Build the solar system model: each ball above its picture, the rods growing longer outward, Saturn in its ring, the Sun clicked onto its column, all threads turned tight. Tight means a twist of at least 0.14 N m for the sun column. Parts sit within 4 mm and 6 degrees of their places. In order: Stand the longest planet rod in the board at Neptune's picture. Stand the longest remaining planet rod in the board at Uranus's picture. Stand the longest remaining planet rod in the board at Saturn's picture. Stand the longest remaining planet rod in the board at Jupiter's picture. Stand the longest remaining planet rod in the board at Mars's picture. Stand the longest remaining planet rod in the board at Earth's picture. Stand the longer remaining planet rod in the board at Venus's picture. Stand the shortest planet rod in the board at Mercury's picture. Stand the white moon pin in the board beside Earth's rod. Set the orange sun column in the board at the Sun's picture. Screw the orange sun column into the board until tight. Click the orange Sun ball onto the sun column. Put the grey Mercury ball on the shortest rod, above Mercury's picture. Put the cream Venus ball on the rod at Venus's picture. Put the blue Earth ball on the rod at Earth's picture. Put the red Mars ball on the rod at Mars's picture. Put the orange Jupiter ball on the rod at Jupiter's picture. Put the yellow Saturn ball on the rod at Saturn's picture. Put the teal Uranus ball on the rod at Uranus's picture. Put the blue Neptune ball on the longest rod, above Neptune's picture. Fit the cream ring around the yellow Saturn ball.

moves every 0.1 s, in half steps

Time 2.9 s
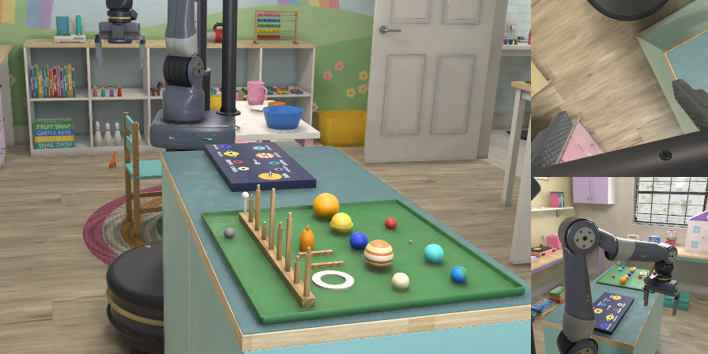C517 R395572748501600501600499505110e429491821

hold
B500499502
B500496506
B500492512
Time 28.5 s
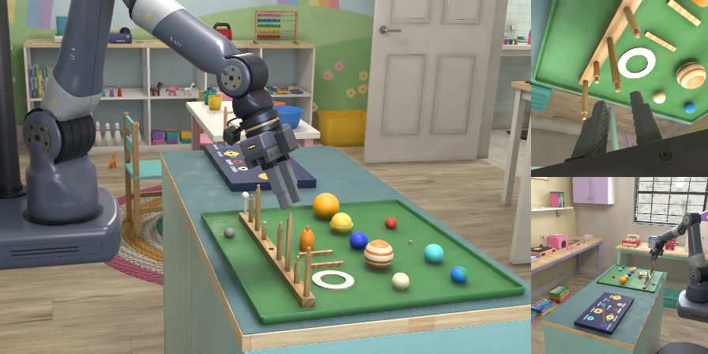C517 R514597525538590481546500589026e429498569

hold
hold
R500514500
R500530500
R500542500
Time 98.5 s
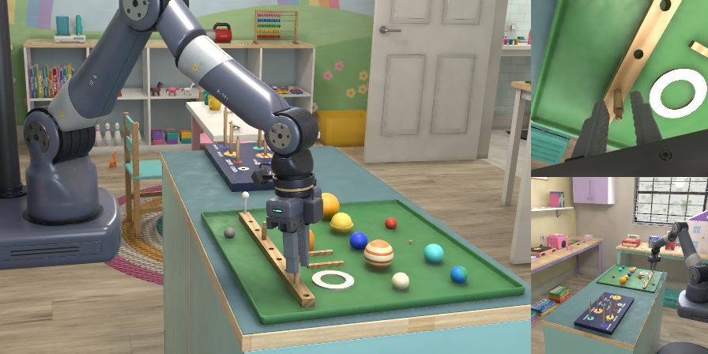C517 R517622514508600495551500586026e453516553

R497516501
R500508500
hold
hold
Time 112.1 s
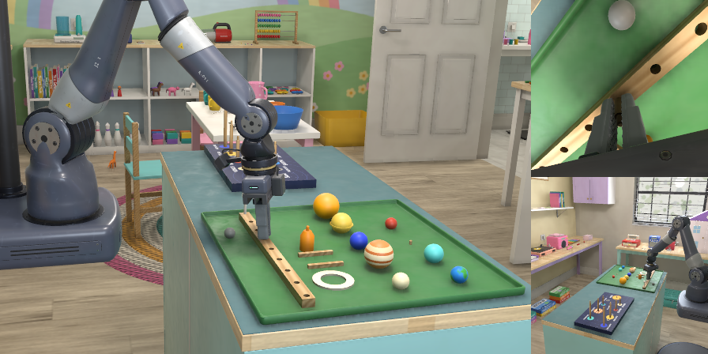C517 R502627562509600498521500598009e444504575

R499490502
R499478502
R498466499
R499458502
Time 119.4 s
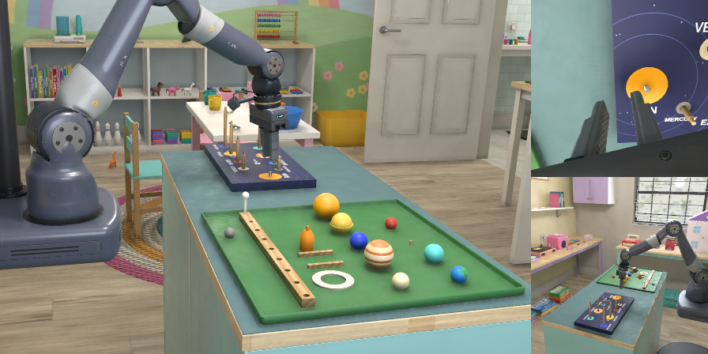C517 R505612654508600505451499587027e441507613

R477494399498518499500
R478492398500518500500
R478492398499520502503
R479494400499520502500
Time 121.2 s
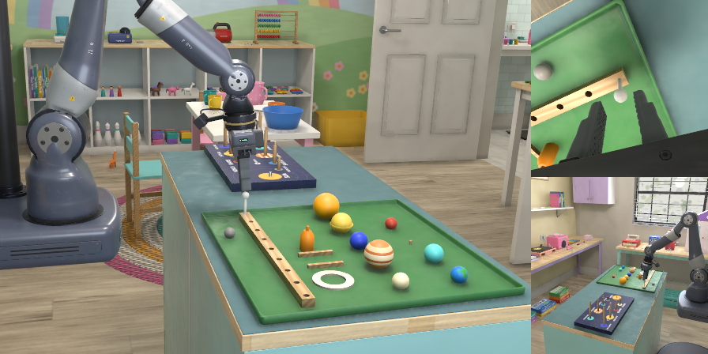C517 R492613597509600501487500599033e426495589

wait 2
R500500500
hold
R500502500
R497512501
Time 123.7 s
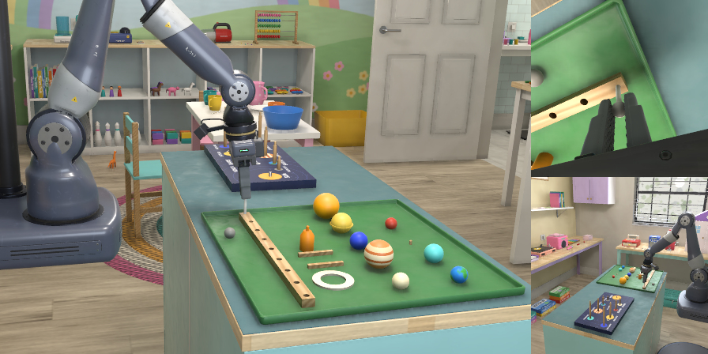C517 R492617598509600501487500599014e430497589

R498458503
R500460519
R502468537
R502478559500494500500
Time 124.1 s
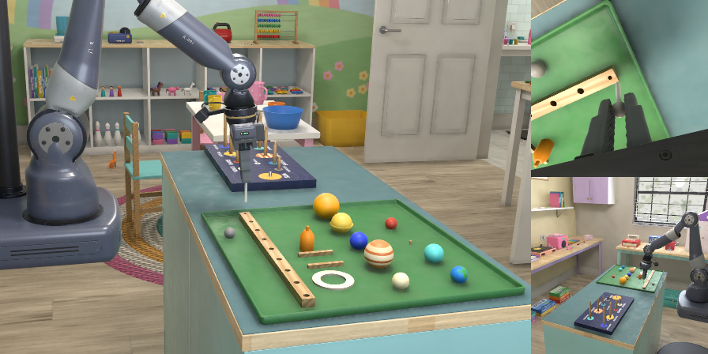C517 R492609602509600501487500599014e425495590

R503488576500486500500
R503494588502478501500
R502498592502474501500
R503500595501474498500
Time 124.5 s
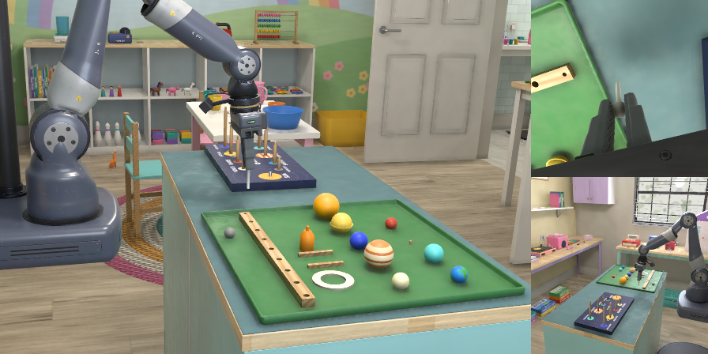C517 R493608620508600502472500596014e427496596

R504502600501476498500
R505500603502478501500
R503502602502478501500
R504502600502478501500
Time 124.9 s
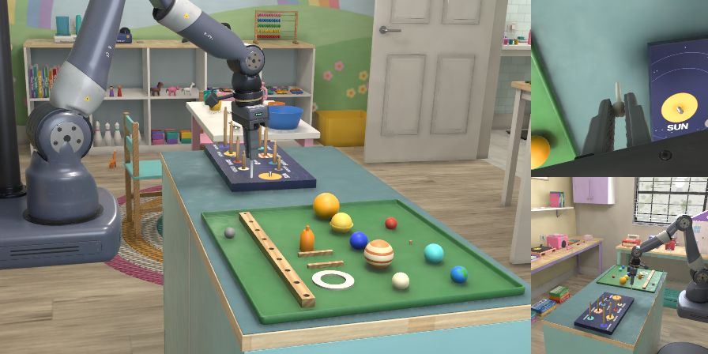C517 R494608640508600503458500591014e431500605

R504502600500480500500
R503500602501480498500
R503500602503478499500
R504502600502478501500
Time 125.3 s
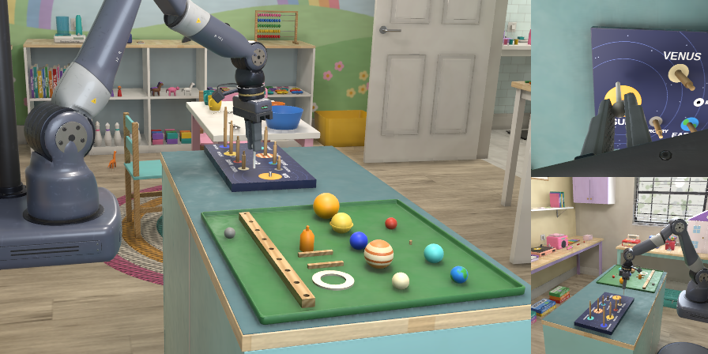C517 R496609665508600505442500582014e436505616

R503502598500478500500
R502502592501474498500
R502504582503472499500
R503506576502480501500
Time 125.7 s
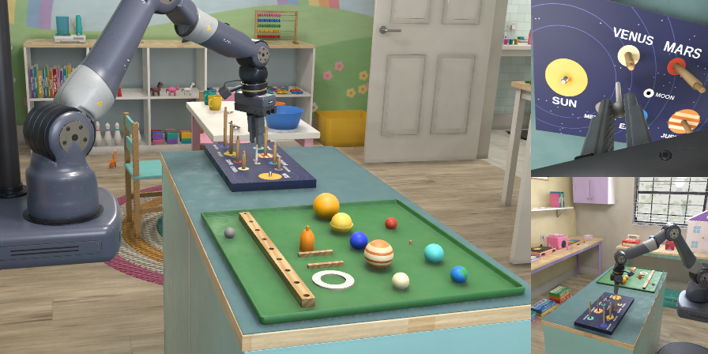C517 R497610685506600506428500569014e440513628

R503510569500492500500
R500514548
R500516526
R501508510
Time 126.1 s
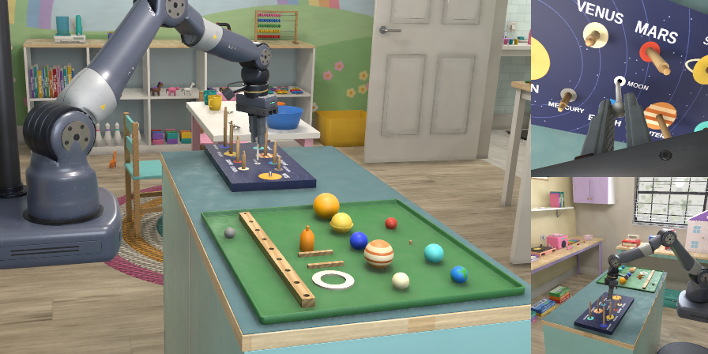C517 R498613697506600506425500566014e443520635

R499502502
hold
hold
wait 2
R499498494
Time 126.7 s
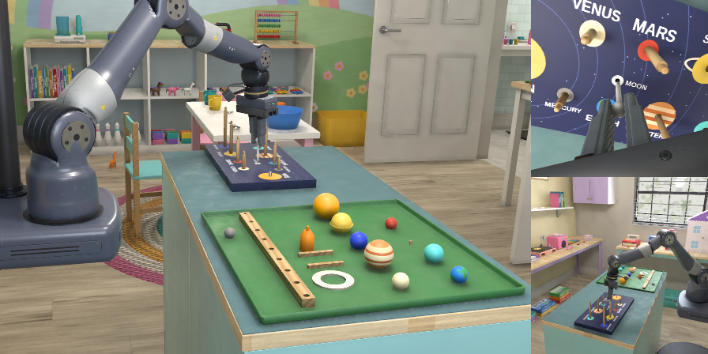C517 R498613697506600506425500567014e443521636

R499496494
hold
hold
hold
R499502497502498501500
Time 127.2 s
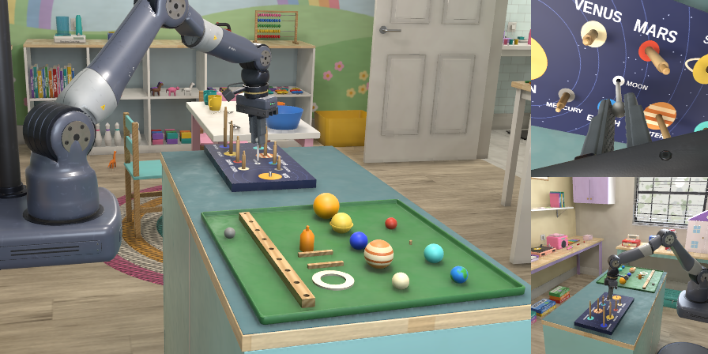C517 R498613697506600506425500566014e443520635

R499506497504498501500
R499508497504500501500
R498506499
R498508499
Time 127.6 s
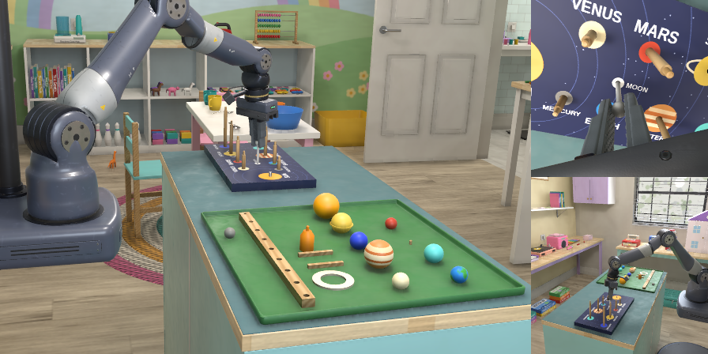C517 R498615697505599509425498566014e443521635

R498508499
R499508497
R499506497
R499506497
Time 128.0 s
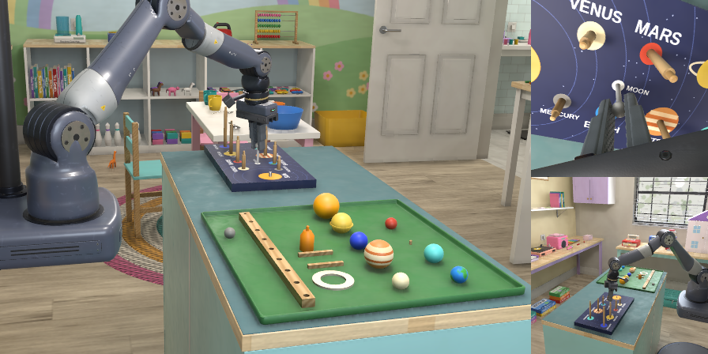C517 R498617697506599509425498566014e443521635

R499508497
R499508497
R499506497
R498504499
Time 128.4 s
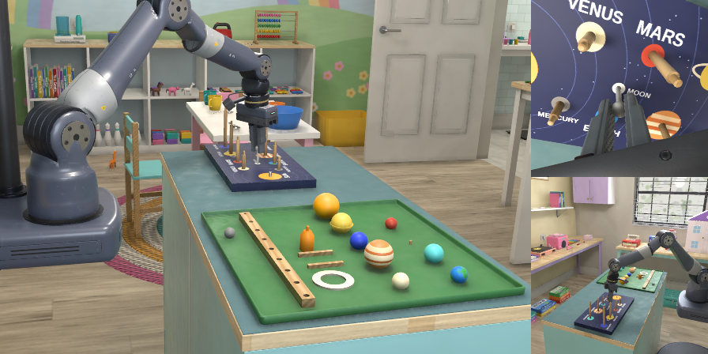C517 R498619697505599509425498566014e444522636

hold
hold
R499500497500500500515
hold
hold
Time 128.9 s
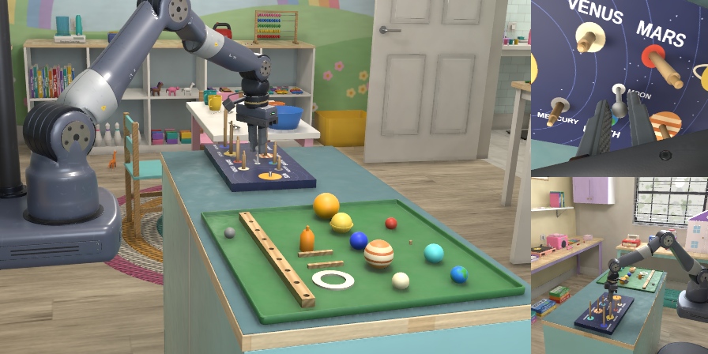C517 R498619697506600508425499566024e444522636

hold
R498492499
R498484499
R499472497
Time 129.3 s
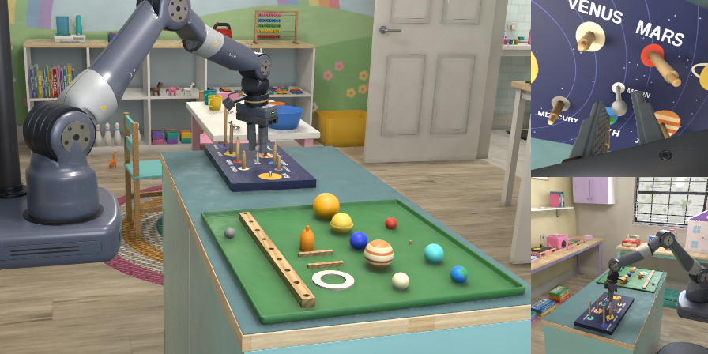C517 R498618697506599508425499566029e444522636

R499462497
R500458488
R504460469
R509470446500498500500
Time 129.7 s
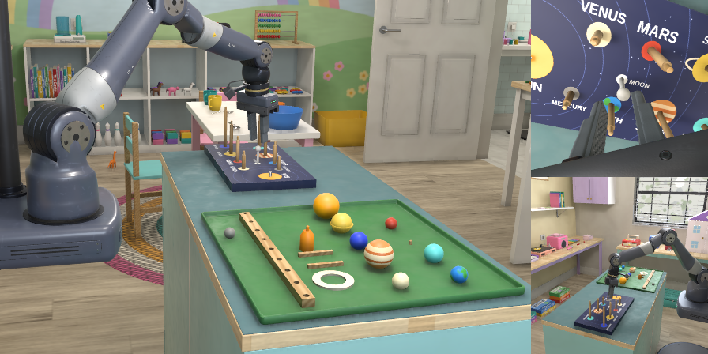C517 R498610694506599508425499566029e442518632

R514482428500492500500
R517490415499484502503
R516496413497474501500
R517500408497470501504
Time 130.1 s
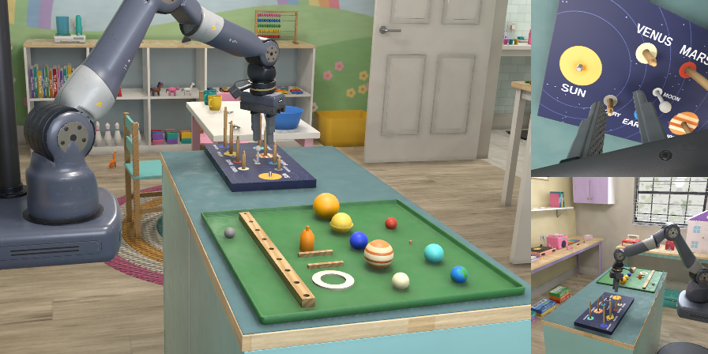C517 R501608677504600508418499557032e442511623

R518504399497472501500
R519504393497474501500
R521504390497476501500
R522502393497478501500
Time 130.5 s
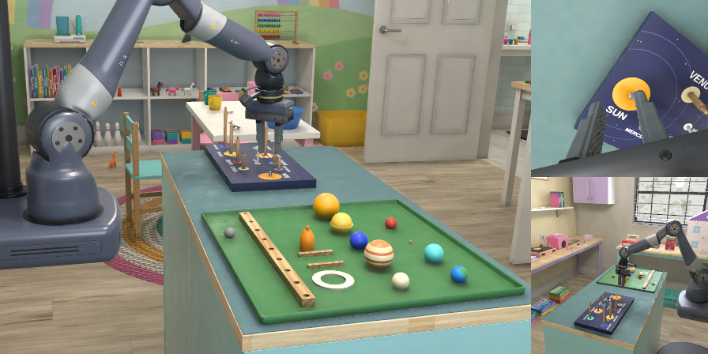C517 R505609655502600508408499539033e442507612

R520504392496476499500
R520504392496476499503
R521504390497476501500
R520504392497476501505
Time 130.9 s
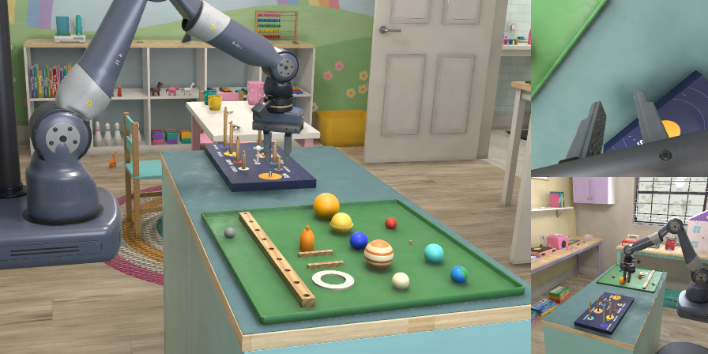C517 R510610631500600506402499522033e444505602

R520504392496476499500
R520504392496478499504
R521504390496476499500
R520504392496476499500
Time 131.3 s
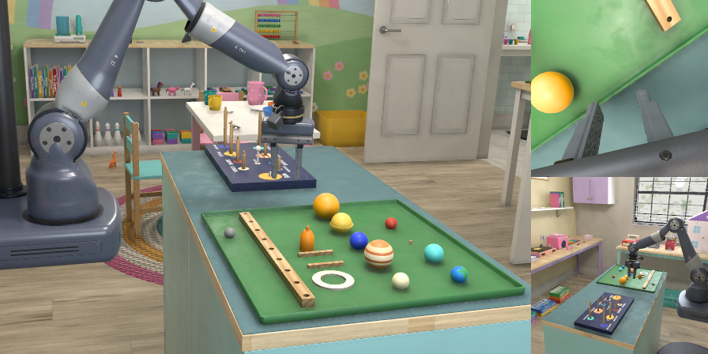C517 R514611608499600504400499504039e446505593

R520504392497476501500
R522504393497476501503
R522504393497476498500
R519504398497474498500
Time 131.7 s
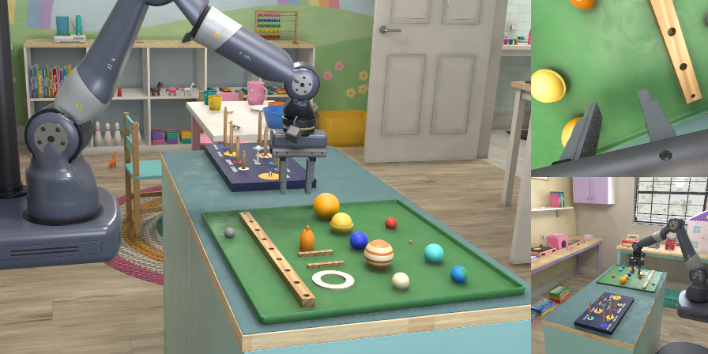C517 R519612584499600503401499486042e449506584

R515506412497470498500
R515508419496472499500
R515510422496484499500
R513514432498494499500
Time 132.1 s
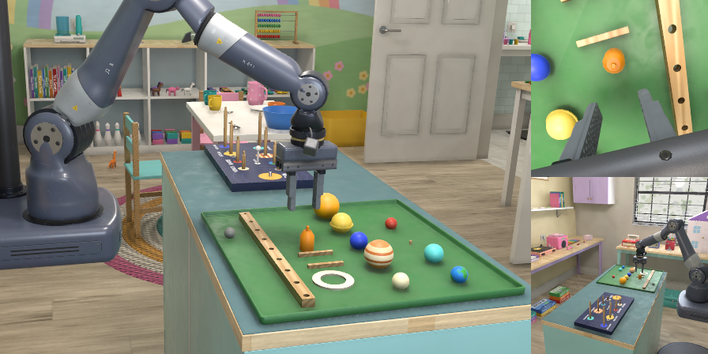C517 R522614566499600500405499468042e453509577

R509518453
R504516476
hold
hold
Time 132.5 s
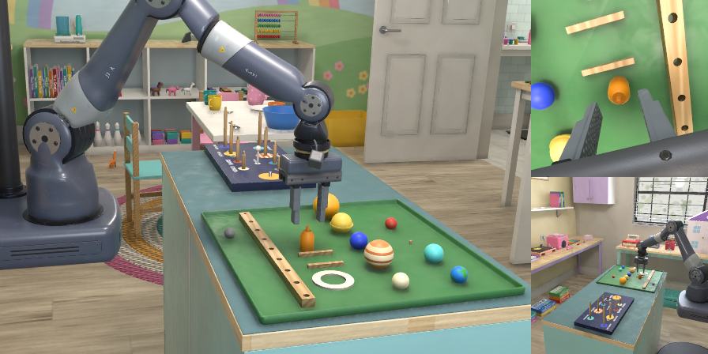C517 R523617559499600500405500468042e455511573

hold
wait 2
R499500502
hold
R499500502
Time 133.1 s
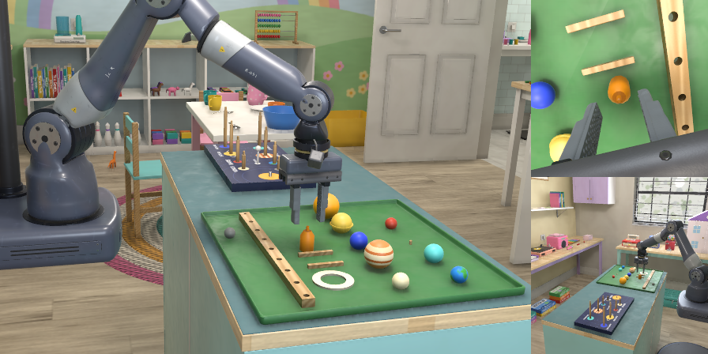C517 R523617560500600500405500468042e455511574

hold
hold
R497514501
R497530501
R498542499
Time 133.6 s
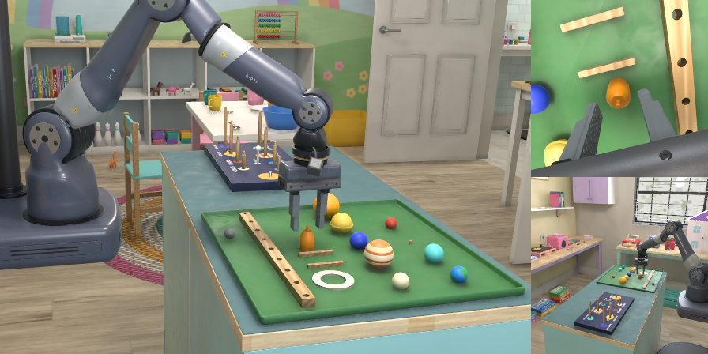C517 R523622560499600500405500468042e456513573

R500546500
R498542499
R497530501
R498518499
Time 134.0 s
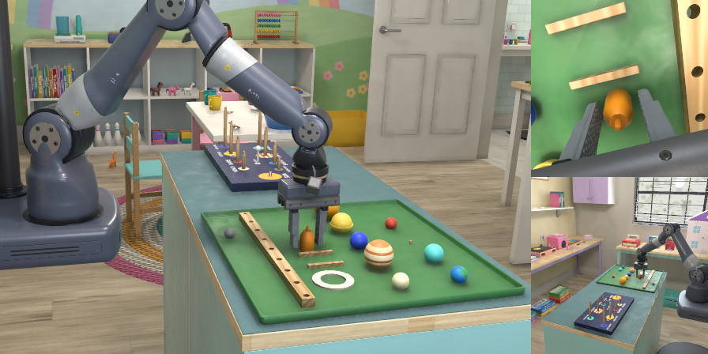C517 R523630560499600500405499468042e460516573

R500508500
R500502500
hold
R497498501500500500460
R498498499500500500460
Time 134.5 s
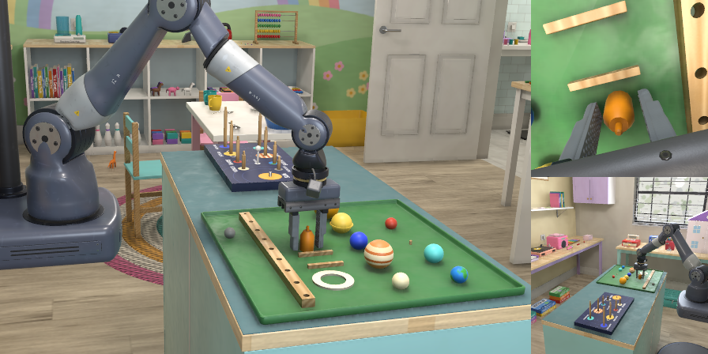C517 R523631560499600500405500468042e461517572

R498498499500500500460
R498500499500500500467
hold
hold
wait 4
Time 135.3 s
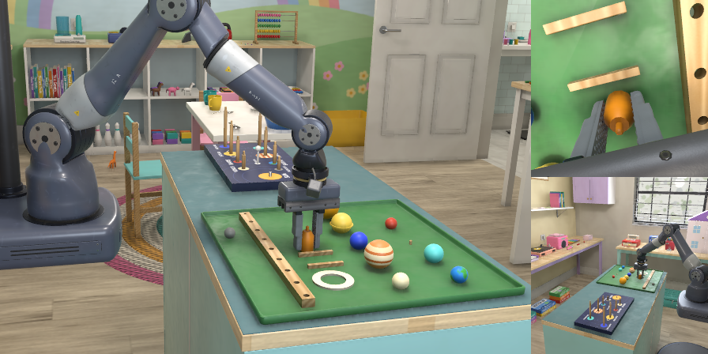C517 R523631560499600500405499468027e461517572

R500492500
R499484502
R499474502
R498468503
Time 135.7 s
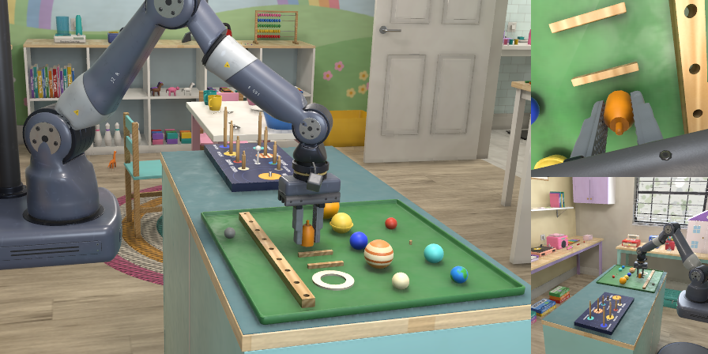C517 R523627560499600500405499468027e460516573

R494464520
R491466544500498500500
R486472565500492500500
R485482578500484500500
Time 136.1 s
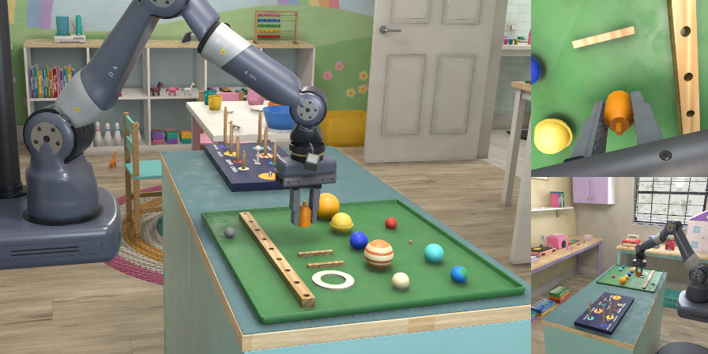C517 R521621571499600500407499464027e455511577

R483490592500474500500
R483492596500470500500
R480494604502470501500
R480496608502472501500
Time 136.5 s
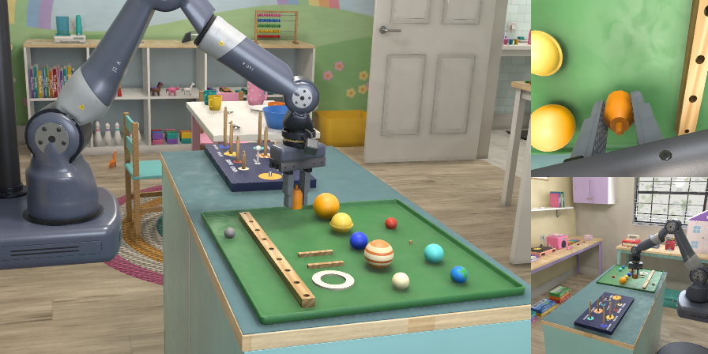C517 R518619592499600500417499444027e452509587

R479496610502474501500
R479496610501476498500
R479496610501476498500
R479496610502474501500
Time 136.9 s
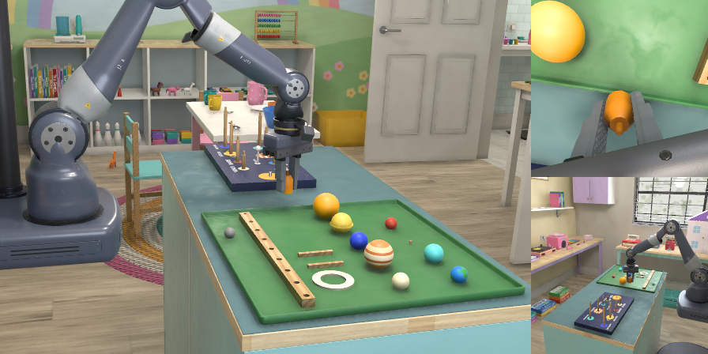C517 R514619614500600499427499432027e450508598

R479496610502474501500
R479496610502474501500
R480496608503476499500
R480496608500474500500
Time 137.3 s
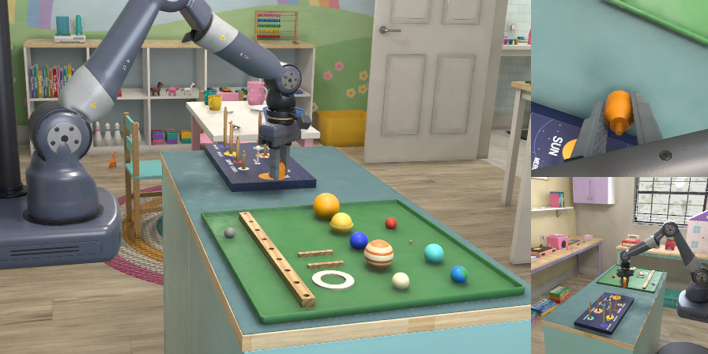C517 R510618641499600500444499417027e449510609

R481496600500470500500
R482498591503468499500
R484502583503476499500
R486506577500488500500
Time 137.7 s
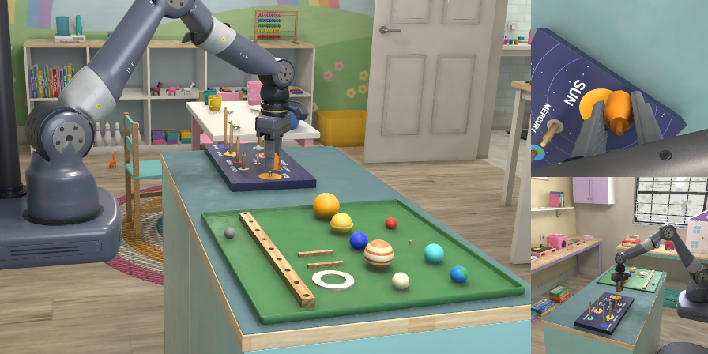C517 R507618661499600500461499408027e448514619

R488512554500496500500
R494516532
R497510512
hold
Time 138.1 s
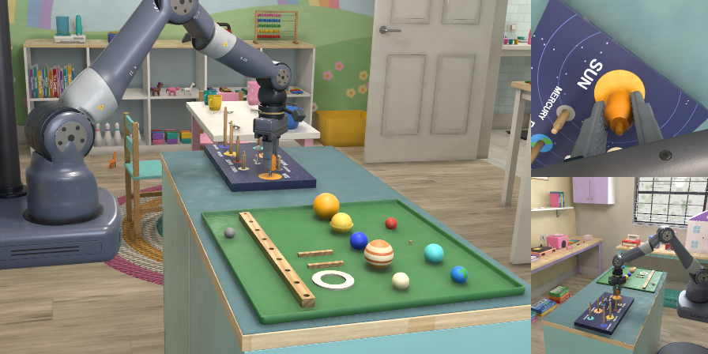C517 R506621667499600500462499408027e449517624

hold
R499498497
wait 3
R499498494
hold
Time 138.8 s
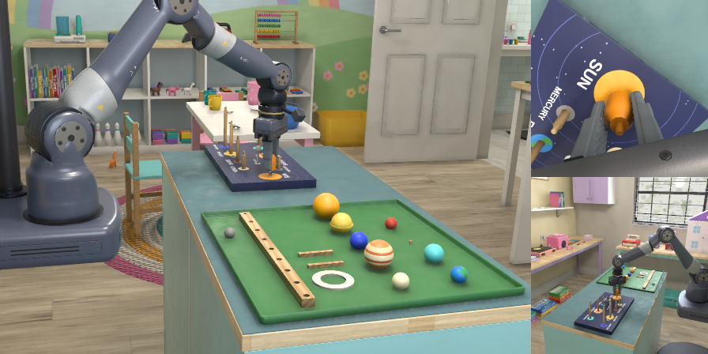C517 R506621667499600500462499408027e449517624

hold
hold
R499500497
R501504498
R498508499
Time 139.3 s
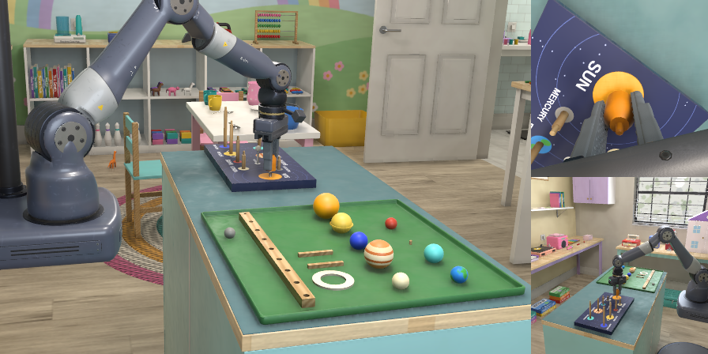C517 R506622667499600500462499408027e449517624

R498508499
R498508499
R499508497
R499508497
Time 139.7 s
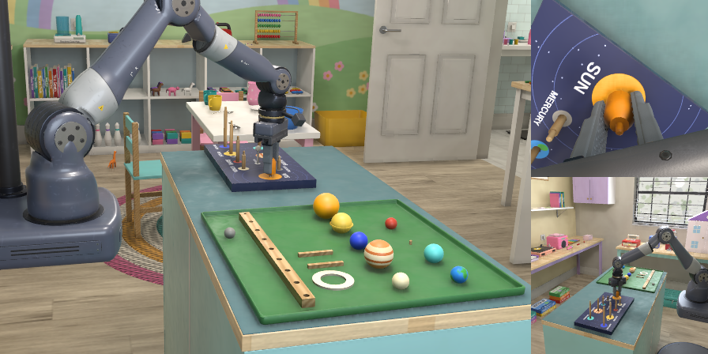C517 R506624667499600500462499408027e450518625

R499506497
R498504499
R499498497
hold
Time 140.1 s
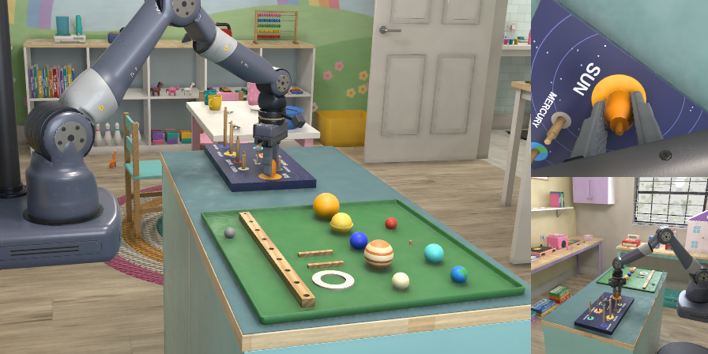C517 R506625667499600500462499408027e450519625

hold
hold
hold
hold
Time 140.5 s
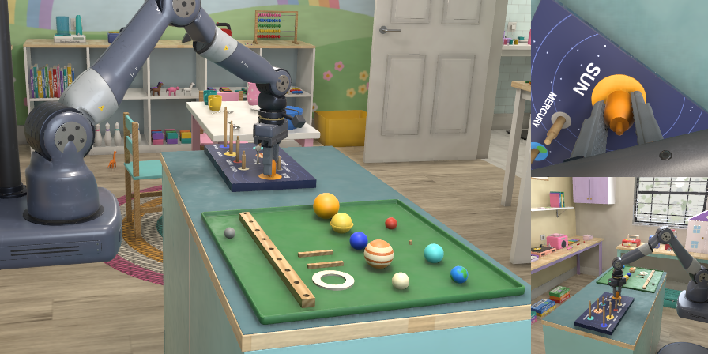C517 R506625667499600500462499408027e450519625

R498498499500546500500
R498498499500592500500
R499498497500608500500
R499498497500610500500
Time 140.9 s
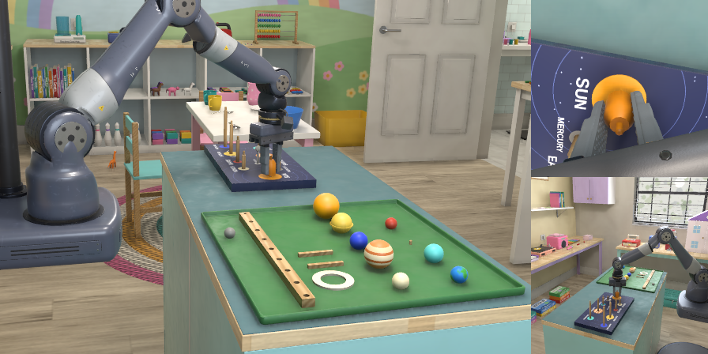C517 R506625667499600500420499440027e450519625

R499498497500610500500
R499498497500610500500
R499498497500610500500
R499498497500612500500
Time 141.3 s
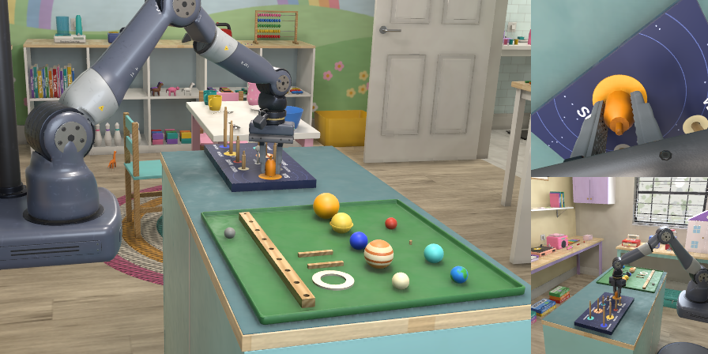C517 R506625667499600500402499519027e450519625

R499498497500612500500
R499498497500612500500
R498498499500610500500
R498498499500610500500
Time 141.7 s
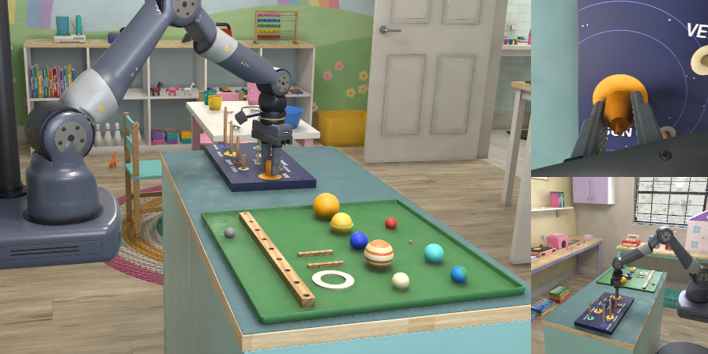C517 R506625667499600500448500585027e450519625

R498498499500610500500
R499498497500610500500
R499498497500612500500
R498498499500612500500
